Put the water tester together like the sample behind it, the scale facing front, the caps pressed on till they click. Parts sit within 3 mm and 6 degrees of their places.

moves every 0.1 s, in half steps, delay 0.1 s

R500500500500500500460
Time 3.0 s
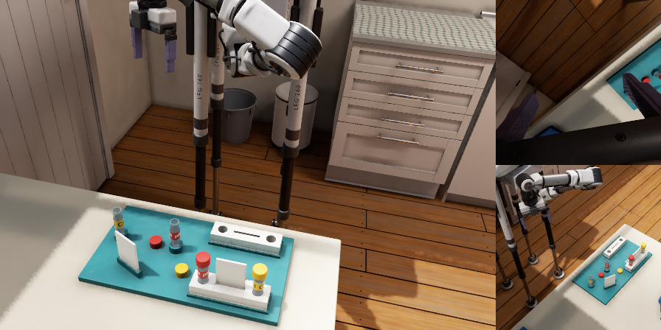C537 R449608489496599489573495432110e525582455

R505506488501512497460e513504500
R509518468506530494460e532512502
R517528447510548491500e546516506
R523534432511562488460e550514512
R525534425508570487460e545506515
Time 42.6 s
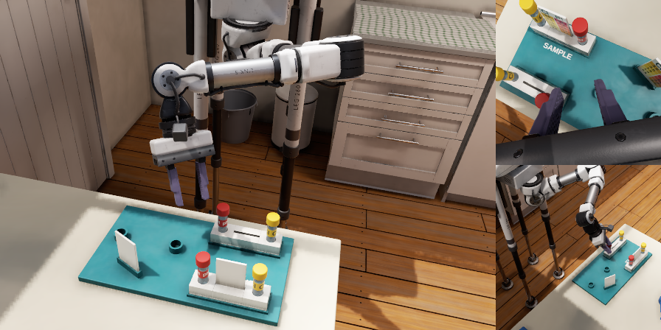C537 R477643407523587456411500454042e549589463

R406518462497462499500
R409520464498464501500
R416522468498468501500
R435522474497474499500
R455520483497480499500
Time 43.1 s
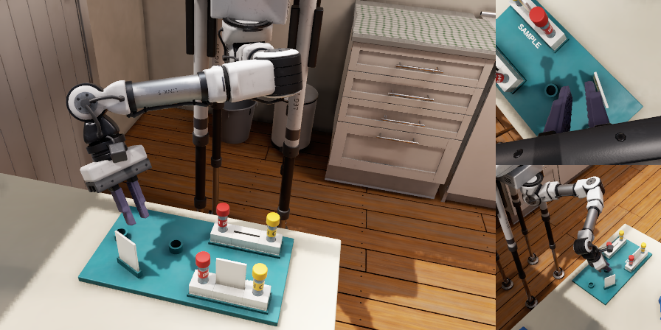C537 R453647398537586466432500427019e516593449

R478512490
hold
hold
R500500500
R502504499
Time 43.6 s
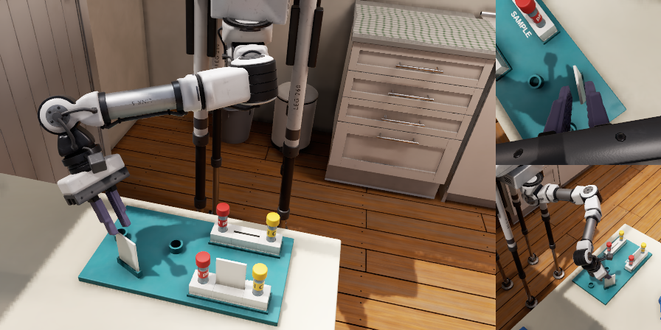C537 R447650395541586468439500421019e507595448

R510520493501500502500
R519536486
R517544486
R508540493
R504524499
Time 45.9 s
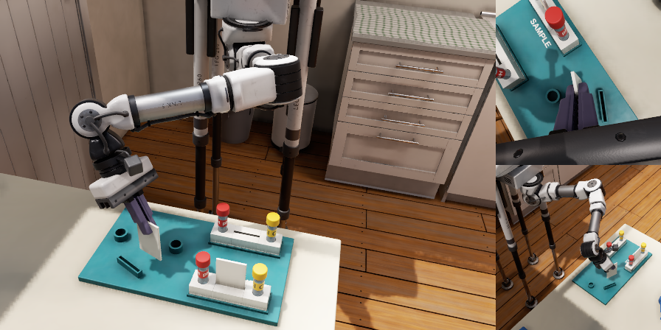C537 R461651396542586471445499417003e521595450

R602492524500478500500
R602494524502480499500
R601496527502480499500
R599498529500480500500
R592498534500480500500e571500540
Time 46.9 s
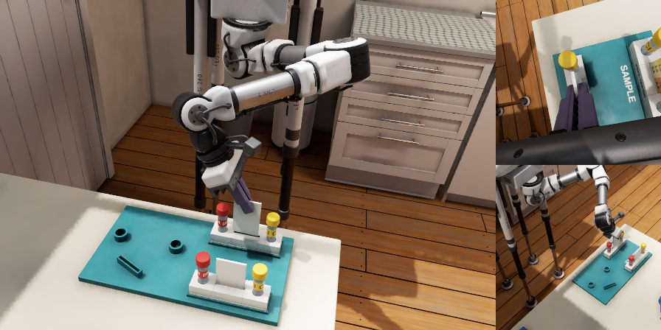C537 R508649412549586488477499403003e556591467

R500500500
hold
R500500500
R500502500499500498500
R500506500
R500510500501498497500
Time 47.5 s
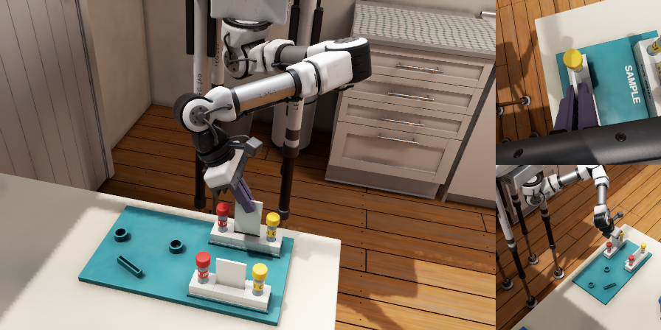C537 R509650413550586488478499403003e557591467

R500512500
R500512500500500500500
R500510500
R500510500
R500512500
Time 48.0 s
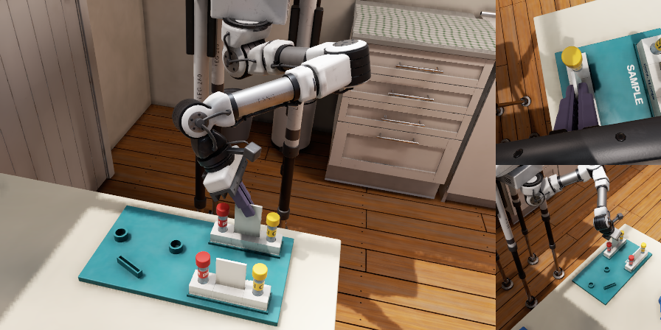C537 R509653413550586489478500402003e556593466

R500512500
R500510500
R500510500
R500510500
R500512500
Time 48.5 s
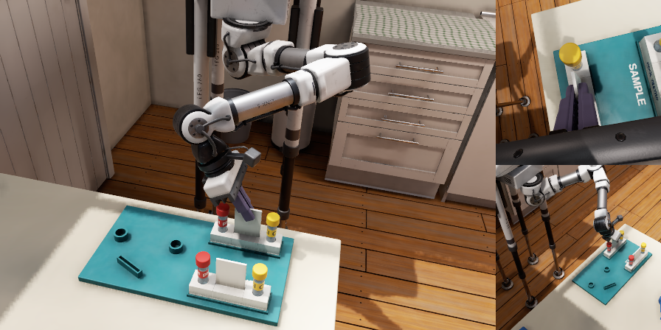C537 R509656413550586489478500402003e556594466

R500510500e496490501
R500506500
hold
hold
R500500500
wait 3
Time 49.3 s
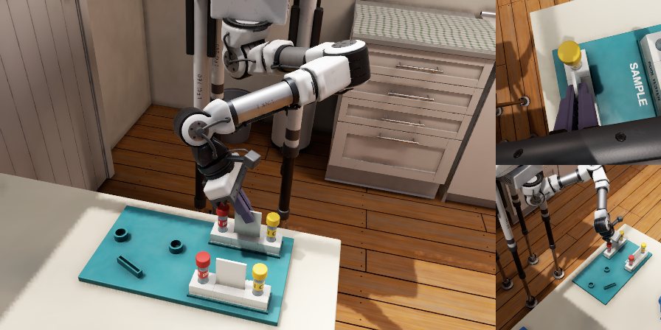C537 R509657413550586488478500402003e556593466

R500502500500500500516
hold
hold
hold
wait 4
R500490500
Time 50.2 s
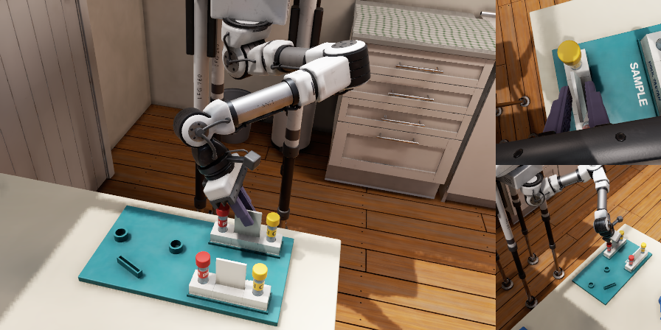C537 R509658413550586489478500402019e556593466

R500470500
R501452502500500500521
R500440508
R501440523
R499448551
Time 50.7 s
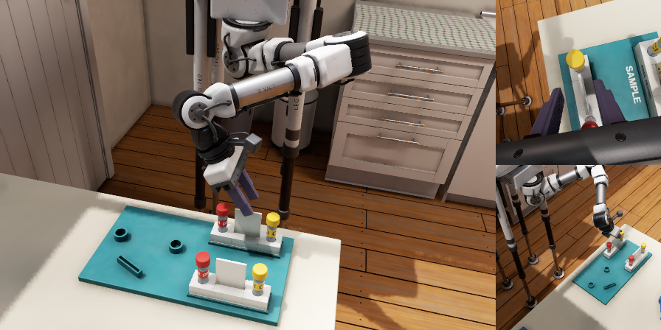C537 R509647414550586488478500402040e556588468

R500462573
R500474580
R500484573
R501488556
R501490537
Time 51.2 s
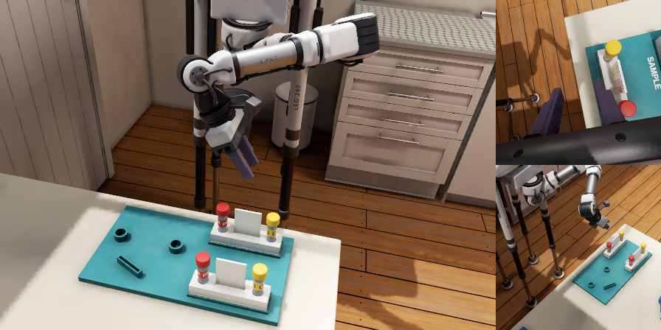C537 R508639432550586488478499403040e561581476

R500494519
hold
hold
hold
hold
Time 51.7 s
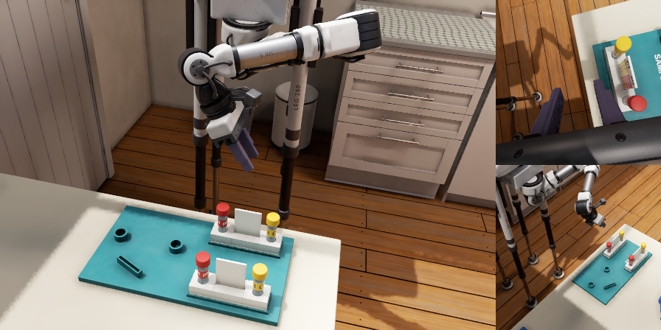C537 R508638436550586488478500402040e562580478

hold
hold
hold
hold
hold
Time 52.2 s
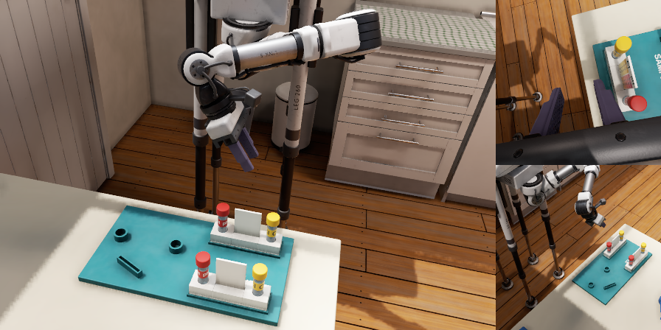C537 R508638436550586488478500402040e562580478

done
